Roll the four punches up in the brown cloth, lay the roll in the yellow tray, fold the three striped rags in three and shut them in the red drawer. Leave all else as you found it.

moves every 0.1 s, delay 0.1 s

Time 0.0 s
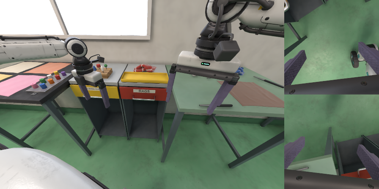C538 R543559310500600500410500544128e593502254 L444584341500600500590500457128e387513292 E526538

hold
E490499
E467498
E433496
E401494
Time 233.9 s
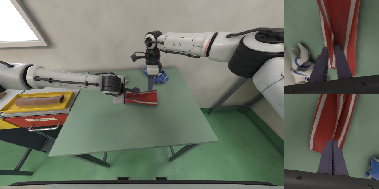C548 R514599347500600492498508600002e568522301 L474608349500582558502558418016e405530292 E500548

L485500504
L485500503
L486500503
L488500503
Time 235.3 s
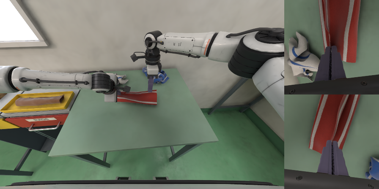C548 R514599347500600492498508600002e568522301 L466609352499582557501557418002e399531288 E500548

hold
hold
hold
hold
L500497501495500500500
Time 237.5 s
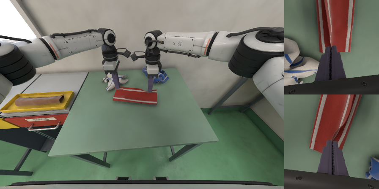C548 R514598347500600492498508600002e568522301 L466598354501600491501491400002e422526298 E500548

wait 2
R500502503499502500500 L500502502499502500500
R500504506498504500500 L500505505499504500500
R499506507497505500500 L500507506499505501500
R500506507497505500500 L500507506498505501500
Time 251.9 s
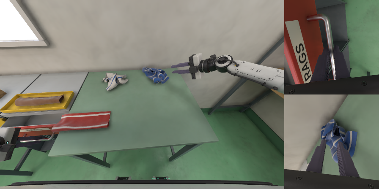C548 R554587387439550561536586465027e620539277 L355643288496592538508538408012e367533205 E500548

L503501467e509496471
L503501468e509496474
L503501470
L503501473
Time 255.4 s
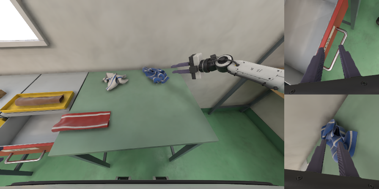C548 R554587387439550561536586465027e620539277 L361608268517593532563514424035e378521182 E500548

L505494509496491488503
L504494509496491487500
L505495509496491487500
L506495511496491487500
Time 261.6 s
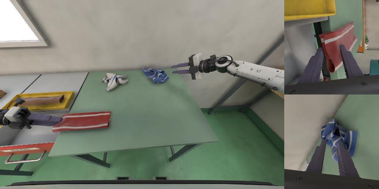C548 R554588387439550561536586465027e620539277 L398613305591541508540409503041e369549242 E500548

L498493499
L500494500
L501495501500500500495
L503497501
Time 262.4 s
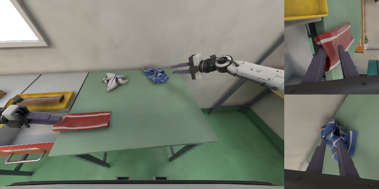C548 R554588387439550561536586465027e620539277 L400610305591541508541409503032e368547240 E500548

hold
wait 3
L499502500500500500490
L498503500500500500480
L498504500
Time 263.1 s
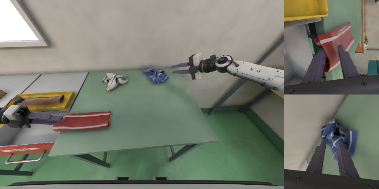C548 R554588387439550561536586465027e620539277 L400611305591541508541409504032e368548240 E500548

L498504499500500500475
L498504499
L498504500500500500482
L499503500
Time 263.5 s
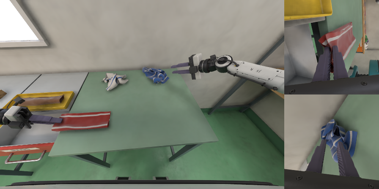C548 R554588387439550561536586465027e620539277 L399612305591540508540409503004e369549241 E500548

L499504500
hold
hold
hold
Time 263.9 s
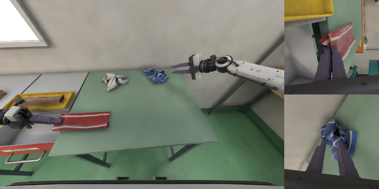C548 R554588387439550561536586465027e620539277 L399613305591540508540408503004e369550242 E500548

L489497499499500504500
L477493498499500506500
L471492497500500507500
L470493497500500507500
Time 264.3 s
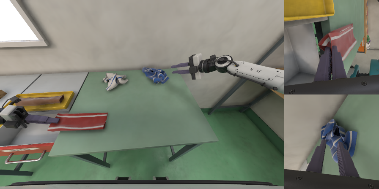C548 R554588387439550561536586465027e620539277 L392611304589545508545411504003e368548241 E500548

L469495497499500508500
L469497497499500508500
L470499498499501507500
L473500498499501506500
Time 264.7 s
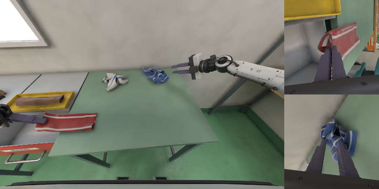C548 R554588387439550561536586465027e620539277 L379609303583555508555417505003e369548245 E500548

L484500498
hold
hold
hold
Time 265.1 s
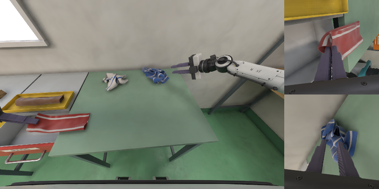C548 R554588387439550561536586465027e620539277 L373609302581558507558419505003e370548248 E500548

hold
L494504500500499503500
L487507499500499506500
L484508498500500507500
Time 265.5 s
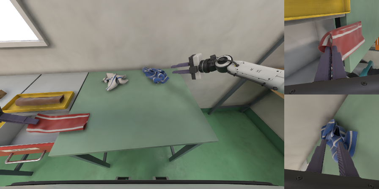C548 R554588387439550561536586465027e620539277 L370610302578562507561421506003e370548248 E500548

L483510498500500508500
L483510499500500508500
L482510499500500508500
L483512498500499508500
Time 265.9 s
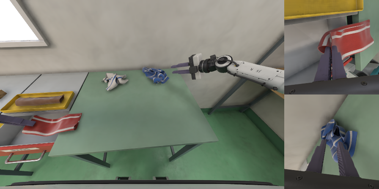C548 R554588387439550561536586465027e620539277 L363615301571570507570429505003e371548250 E500548

L483513498501499508500
L483513498501500509500
L483514498501500509500
L484515498501499508500
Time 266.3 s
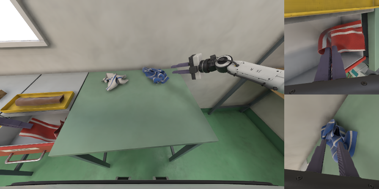C548 R554588387439550561536586465027e620539277 L355620300561578509578438505003e371548249 E500548

L484516498501499508500
L483515499501499509500
L484513498501499508500
L490508499501499505500
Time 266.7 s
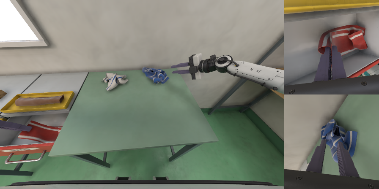C548 R554588387439550561536586465027e620539277 L348627299551585511585448506003e370548247 E500548

hold
hold
hold
hold
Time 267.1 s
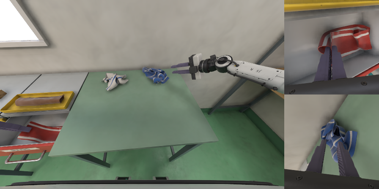C548 R554588387439550561536586465027e620539277 L348628299550586511586449506003e370548246 E500548

L494503499500500504500
L488506498500500508500
L485508498500499509500
L483509499501499509500
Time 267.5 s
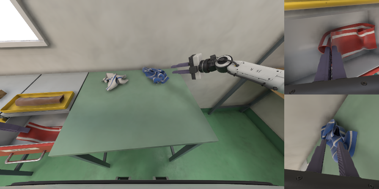C548 R554588387439550561536586465027e620539277 L343630299542590511590457506003e369547243 E500548

L481509498501499509500
L479509498501499509500
L478510498502499508500
L478510498502500507500
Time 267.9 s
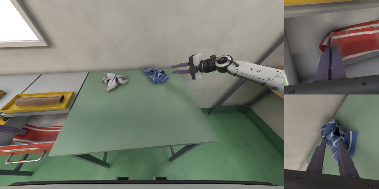C548 R554588387439550561536586465027e620539277 L334634298530594514595469507003e368547242 E500548

L479510498502499507500
L481510498502499506500
L488505498501500504500
L496502500
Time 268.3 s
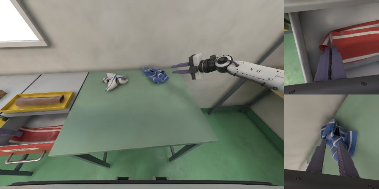C548 R554588387439550561536586465027e620539277 L327638297522596517597476507003e369549243 E500548

L499500500
hold
hold
L498504500
L497507500500500500517
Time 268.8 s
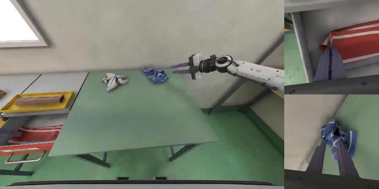C548 R554588387439550561536586465027e620539277 L327638297522596516597477507003e370550245 E500548

L498507501
L498504500500500500521
L499500500
L499496500
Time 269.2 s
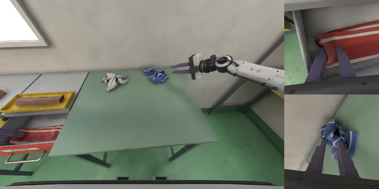C548 R554588387439550561536586465027e620539277 L326640297522596516597476506024e371552248 E500548

L500484500
L501471500
L504462499498500501500
L508460499496500503500
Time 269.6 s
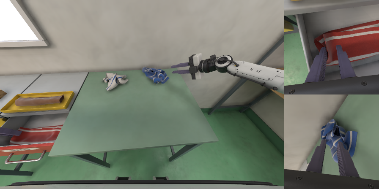C548 R554588387439550561536586465027e620539277 L326631297522596516597477507024e367544240 E500548

L512460499495500503500
L516461499496501502500
L520464500497501502500
L522466500498502502500
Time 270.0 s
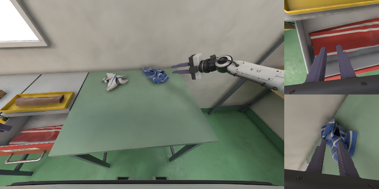C548 R554588387439550561536586465027e620539277 L332614296517598509598482507024e365535230 E500548

L524469501
L523474501500502500500
L515486500
L505495500
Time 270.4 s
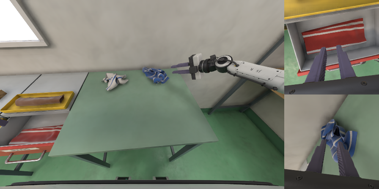C548 R553588387439550561536586465027e620539277 L341601297515599508599485505024e365530224 E500548

hold
L500501501
hold
hold
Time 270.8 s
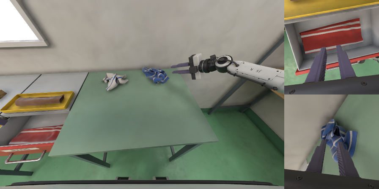C548 R554588387439550561536586465027e620539277 L342601297515598508599484505024e365531224 E500548

R493506508 L517492500500504499500
R485512516 L533484501501507498500
R481516519500500501500 L539480502503509498500
R481516520 L541480502503510498500e500497488
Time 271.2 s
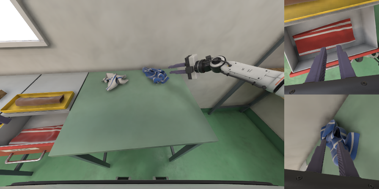C548 R548592393439550561535587465027e614543282 L353595297518598508598482495024e365528220 E500548

R482516519 L542480501504511497500e500500490
R483514519 L543481502504512497503e501498491
R485513516 L543482502505513497500e501497493
R487511513 L543483502505513496500
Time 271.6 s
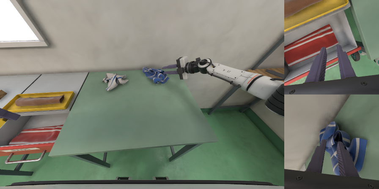C548 R541598401438550561535587465027e603548289 L372587298522597511595481477025e366527216 E500548

R490508511 L542483502506514495500
R492506509 L541484502508515495500
R495504505 L540485502509515495500
L539486502508515495500
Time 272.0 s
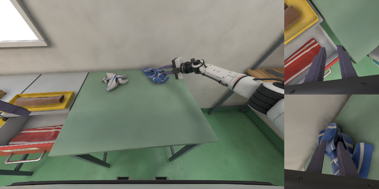C548 R537601404438550561535587465027e597551292 L391580299531594516586479454027e366527214 E500548

L537487502509515495500
L536488503509515495503
L533490502509514495500
L528492502508513495500
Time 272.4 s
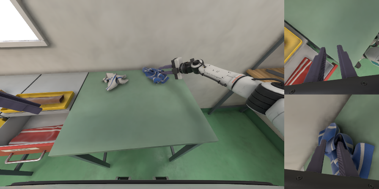C548 R537601404439550561535587465027e597550292 L406574300541589520572482433030e366527213 E500548

L516495501505508497500
L505499501502503498500
L501500500
hold
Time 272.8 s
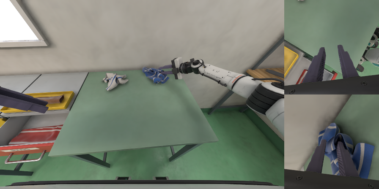C548 R537601404439550561535587465027e597550292 L411573300546586521566483427030e366527213 E500548

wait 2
R500500500500500500489
R499501501500500500481
hold
R499501501500500500473
R499500501
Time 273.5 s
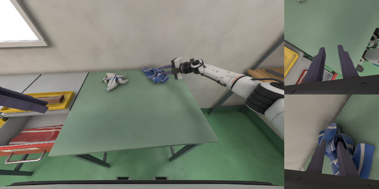C548 R537601405439550561535587465008e596551292 L411573300546586521566483427030e366527213 E500548

hold
hold
hold
R500501500
hold
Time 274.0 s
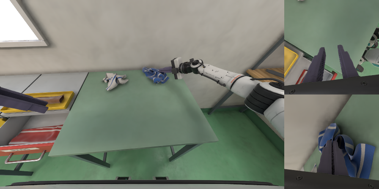C548 R537602405439550561535587465002e596551293 L411573300546586521566483427030e366527213 E500548

hold
hold
R498482496500497496500 L503500501501501499500
R496466492501495493500 L507499502503502498500
R496462490501494492500 L509498502503503498500
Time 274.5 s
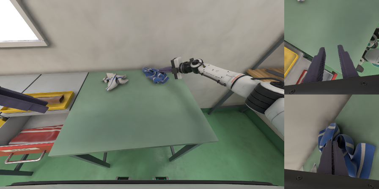C548 R536596404439552560539586466002e599544292 L412573301547586522566483426030e366527213 E500548

R495467489501492492500 L510498503503503498500
R496471490501491491500 L510498504504503497500
R495473489502491490500 L510499503504503497500
R494474488503491489500 L510498503504503497500
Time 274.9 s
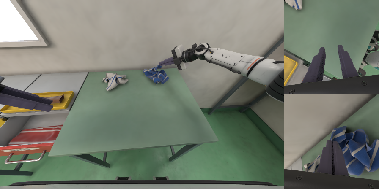C548 R534582399440558554554580474002e601533292 L416572302551583524561484423030e366527213 E500548

R495476488504490489500 L510498503503504497500
R494478489505489489500 L510498504503504497500
R494479488505488488500 L511499504504503497500
R493479488505488488500 L511499503504503497500
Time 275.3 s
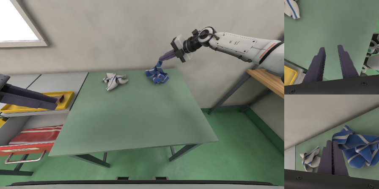C548 R531572394442565549570571489002e601524292 L420572304556579525556486419030e366527214 E500548

R492479487506487489500 L511498503504503497500
R492481487507487489500 L511498504504503496500
R493481487507487489500 L511498504504504496500
R492481486506486490500 L511498504504504497500
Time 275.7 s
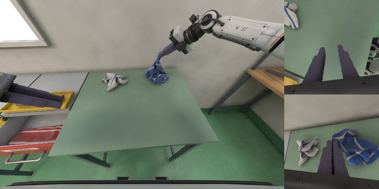C548 R528563388445571545582557510002e600518291 L425571305561574527552488415030e366528214 E500548

R492481485506486491500 L511498503504503497500
R492481484506486491500 L511498503504503497500
R492480484506487492500 L511498503504503497500
R491480484506487493500 L511499504504503497500
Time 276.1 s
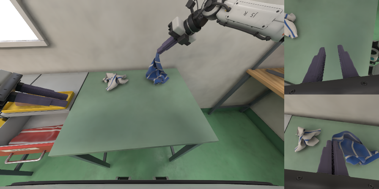C548 R525554382447574541584543532002e600513290 L430570307566570528547491412030e366528216 E500548

R491480483506486494500 L511499503504504497500
R491480483506486495500 L511498503504504497500
R490480482507486495500e501489496 L511498503503503497500
R490480482507486494500 L510498503503503497500
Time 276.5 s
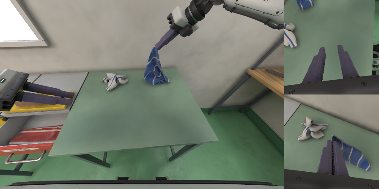C548 R521545374445575537579531553002e600509288 L435569308571565528541495409030e365529218 E500548

R490481481507485494500 L509499503504503497500
R489481481507485495500 L509499504504503497500
R489481481507485496500 L510498503503503497500
R489482481508485496500 L509498503503502497500
